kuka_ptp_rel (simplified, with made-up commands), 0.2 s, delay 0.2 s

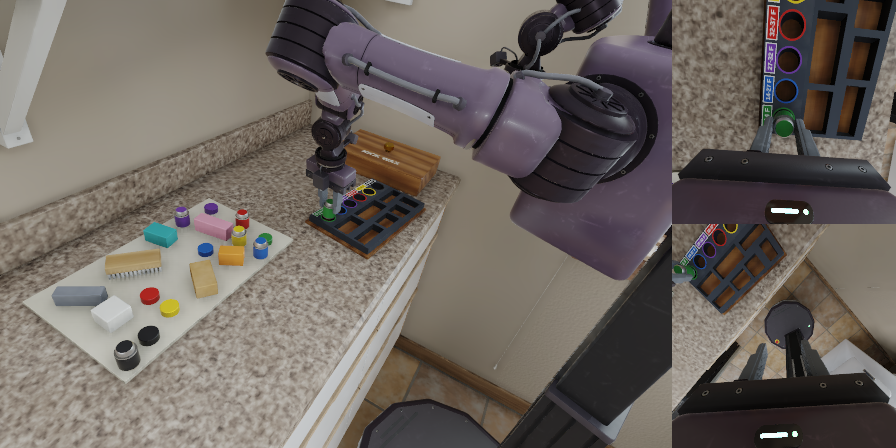R joints 152 31 -110 143 -54 41 -131, 268 -79 291, 0 0 -100, -39 -92 0, 48. L joints 101 29 -125 92 -51 11 75, 516 116 64, 3 -16 -99, -98 -19 0, 30. Torso joints 865. Base. Camera -37 670 577, 56 -59 -59, -65 -75 13

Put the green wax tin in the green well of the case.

L: PTP_REL {A1 -0.56, A2 -0.03, A3 -0.14, A4 -0.30, A5 0.36, A6 -0.31, A7 -0.25}
L: GRIP(0.0)
